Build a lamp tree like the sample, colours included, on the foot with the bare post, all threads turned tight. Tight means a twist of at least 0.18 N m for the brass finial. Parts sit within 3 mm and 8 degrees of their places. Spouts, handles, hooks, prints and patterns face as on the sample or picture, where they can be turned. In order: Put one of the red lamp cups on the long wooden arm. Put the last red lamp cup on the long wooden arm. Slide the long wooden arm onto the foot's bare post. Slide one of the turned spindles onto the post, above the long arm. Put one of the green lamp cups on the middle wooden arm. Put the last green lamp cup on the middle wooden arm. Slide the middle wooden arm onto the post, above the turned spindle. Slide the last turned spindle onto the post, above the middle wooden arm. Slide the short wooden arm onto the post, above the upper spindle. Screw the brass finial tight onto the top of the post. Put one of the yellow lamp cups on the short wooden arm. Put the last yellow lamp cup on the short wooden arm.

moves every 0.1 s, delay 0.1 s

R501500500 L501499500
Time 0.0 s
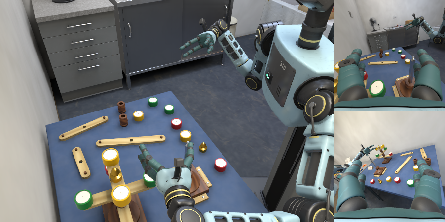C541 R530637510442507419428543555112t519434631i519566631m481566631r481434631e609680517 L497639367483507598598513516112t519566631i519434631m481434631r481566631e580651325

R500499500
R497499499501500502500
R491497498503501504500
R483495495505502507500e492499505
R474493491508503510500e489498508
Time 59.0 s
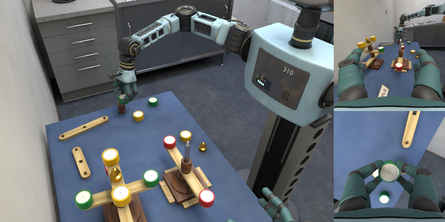C541 R447676476482596479431503572024t520480629i519521630m481520630r481480630e515611531 L542639323436507577577513563112t519566631i519434631m481434631r481566631e635651328

R454528491503524500500
R466533494502524500500t499523490i501463479m501462478
R479530497502521501500i501463479m501462478r501538477
R489523499502517501500
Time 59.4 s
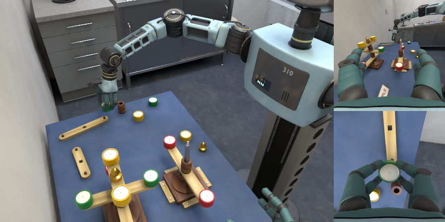C541 R430685472479597487454502589024t520480629i519521630m481520630r481480630e506612516 L542639323436507577577513563112t519566631i519434631m481434631r481566631e635651328

R496514501
R499506501
hold
R501500501500501500500i501463479m501462478r501538477
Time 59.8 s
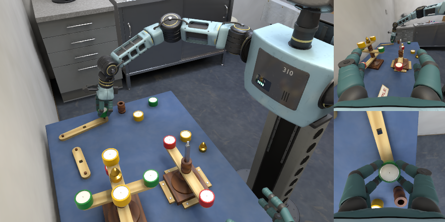C541 R428690472477597491464500593024t520481629i519521630m481520630r481480630e505613513 L542639323436507577577513562112t519566631i519434631m481434631r481566631e635651328

Ri501463479m501462478r501538477
Ri501463479m501462478r501538477
Ri501463479m501462478r501537477
R502501499501500499500i501463479m501462478r501537477
R502504499502500498500i501463479m501462478r501537477
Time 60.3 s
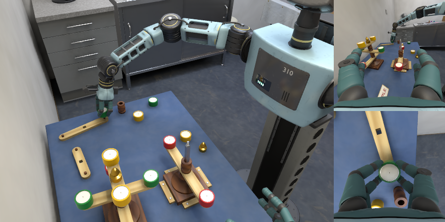C541 R428690472477597491465500594024t520481629i519521630m481520630r481480630e505614513 L542639323436507577577513562112t519566631i519434631m481434631r481566631e635651328

R502506499502500498500i502463479m501462478r501537478
R501506500i502463479m502462478r502537478
R501506501i502463479m502462478r502538478
R501506501t498522491i502463479m502462478r502538478
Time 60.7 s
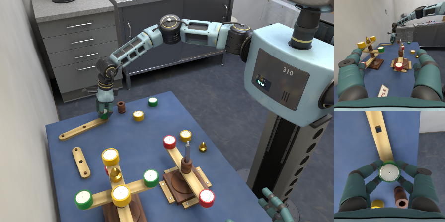C541 R428692472479598493465499594024t520481629i519521630m481520630r481480630e504614511 L542639323436507577577513562112t519566631i519434631m481434631r481566631e635651328

R501505501i502463479m502462478r502538478
R501505500i502463479m502462477r502537477
R501506500i502463479m502462478r502537477
R501507500i502464480m502462478r502537478
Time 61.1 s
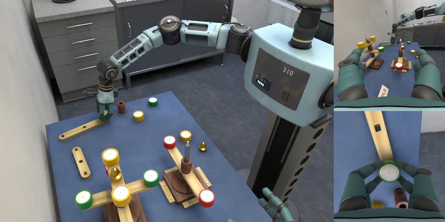C541 R428694472479597493465499594024t519480629i519521630m481521630r481480630e504615510 L542639323436507577577513562112t519566631i519434631m481434631r481566631e635651328

R501508501i502464480m502462478r502537478
R501509501i502463480m502462478r502537478
R501510501i502463480m502462478r502537478
R501509501i502464480m502463478r502537478
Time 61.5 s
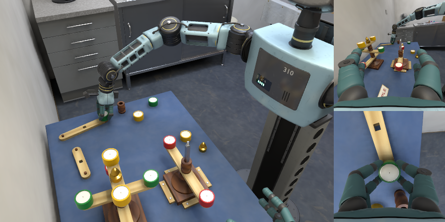C541 R428696472479597493465499594024t519480629i519521630m481521630r481480630e504616510 L542639323436507577577513562112t519566631i519434631m481434631r481566631e635651328

Ri502464480m502463478r502537478
R501509501i502464480m502463478r502537478
Rt500523489m500463479r500537479
R501508501
R501505501
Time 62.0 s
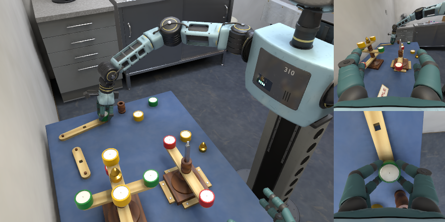C541 R428696472478597493465499594023t520481629i519521630m481521630r481480630e504616510 L542639323436507577577513562112t519566631i519434631m481434631r481566631e635651328

R501501501t499523489i500463478m500462478r500537478
R501500501
hold
hold
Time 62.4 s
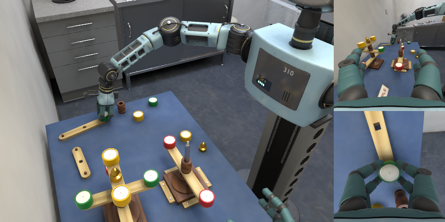C541 R428696472479598494465499594023t520481629i519520630m481520630r481480630e504616510 L542639323436507577577513562112t519566631i519434631m481434631r481566631e635651328

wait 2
Rt499512496i500479492m500479492r500521492
Rt500501500i500501500m500501500r500501500
Rt500498500i500502500m500502500r500498500
Rt500496500i500504500m500504500r500496500
Rt499490500i500509500m500509500r500490500
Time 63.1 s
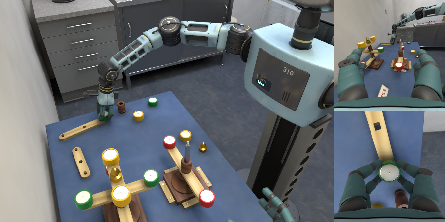C541 R429696472479598493465499594028t520479629i519524630m481523630r481478631e504616510 L542639323436507577577513562112t519566631i519434631m481434631r481566631e635651328

Rt499488501i500510500m500511500r500488500
Rt499490501r500491500
R501498501t499496501i500504500m500504500r500496500
R501494501i500501501
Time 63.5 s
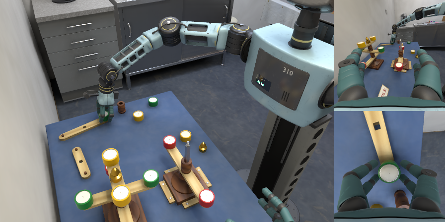C541 R428696472479598493465499594049t519467630i519533630m481533630r481467631e504616510 L542639323436507577577513562112t519566631i519434631m481434631r481566631e635651328

R501489501
R503481501
R506474503e503487508
R513466507500500501500
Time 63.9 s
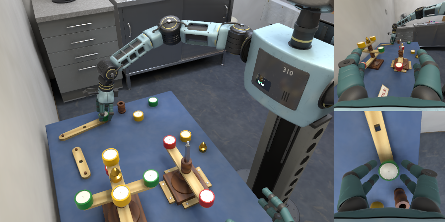C541 R429692472479598493465499594050t519467631i519533631m481533630r481467631e505613512 L542639323436507577577513562112t519566631i519434631m481434631r481566631e635651328

R522463512499500502500
R535465519499500503500
R547470526498500503500
R556481530498500503500
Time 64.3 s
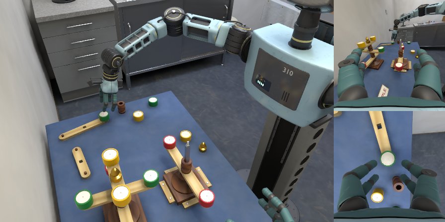C541 R437679477476597492465499594049t519467631i519533631m481533630r481467631e513609528 L542639323437507577577513562112t519566631i519434631m481434631r481566631e635651328

R560492532498500503500
R561502532
R560509532499500502500
R560515532499500502500e562532534
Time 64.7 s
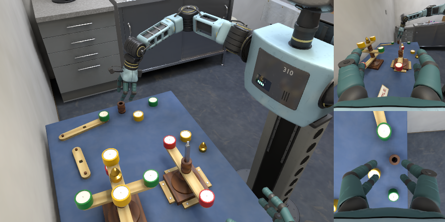C541 R458677487471595490465499594049t519467631i519533631m481533630r481467631e532618546 L542639323437507577577513562112t519566631i519434631m481434631r481566631e635651328

R558519531498500503500e567531528
R552521527498500503500e564526520
R544521523498499502500e556519512
R533519517499500502500e546512508
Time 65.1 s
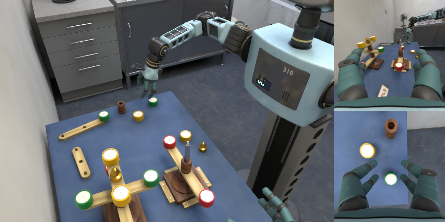C541 R477683497467594488465500594049t519467631i519533631m481533630r481467631e555628554 L542639323437507577577513562112t519566631i519434631m481434631r481566631e635651328

R523516512499500502500
R513510507
hold
R502501501500500500500
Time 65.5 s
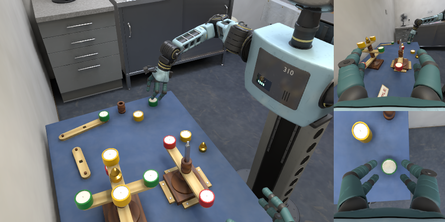C541 R484688501465593487465500594049t519467631i519533631m481533630r481467631e564630555 L542639323436507577577513562112t519566631i519434631m481434631r481566631e635651328

hold
hold
R500505500
R498510499
R497515499
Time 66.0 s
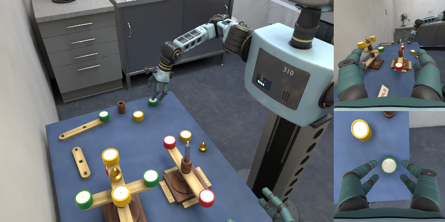C541 R484689501465593487465500594049t519467631i519533631m481533630r481467631e563629555 L542639323436507577577513562112t519566631i519434631m481434631r481566631e635651328

R498516499
R498515499
R499514500
R499512500
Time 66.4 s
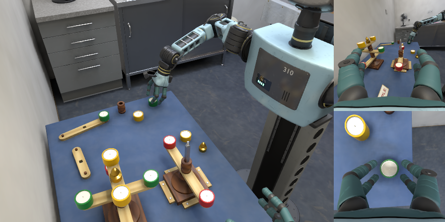C541 R483695500465593487465500594049t519467631i519533631m481533630r481467631e560628555 L542639323436507577577513562112t519566631i519434631m481434631r481566631e635651328

R499509500e493492501
hold
hold
R501500500
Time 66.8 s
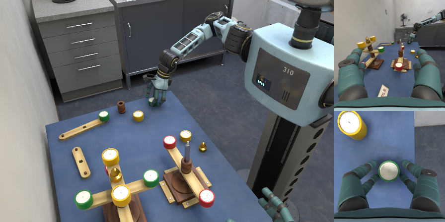C541 R482698500465593487465500594049t519467631i519533631m481533630r481467631e558627555 L542639323436507577577513562112t519566631i519434631m481434631r481566631e635651328

hold
hold
Rt500511501i500488500m500489501r500511501
hold
Rt500512500i500488500m500488500r500512500
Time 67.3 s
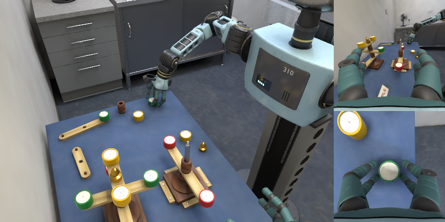C541 R483698500465593487465500594040t519472631i519528631m481529631r481471631e558626555 L542639323436507577577513562112t519566631i519434631m481434631r481566631e635651328

Rt500505498i500493498m500493498r500507498
Rt500514495i500478492m500479492r500522492
Rt500522490i500465482m500465483r500535483
R500496500t500523490i500464481m500463481r500537481
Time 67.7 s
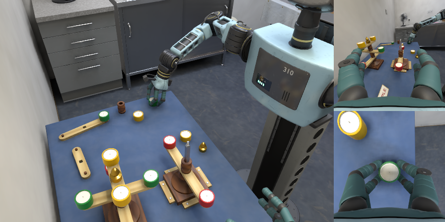C541 R483698500465593487465500594024t519480630i519521631m481523631r481477631e558626555 L542639323436507577577513562112t519566631i519434631m481434631r481566631e635651328

R499490498t499521491i500467482
R497480495t499519492i500468483m500466482
R494471491t498517493i500471485m500471486r500531485
R490462487t498512496i500477490m500478491r500524490e488500498
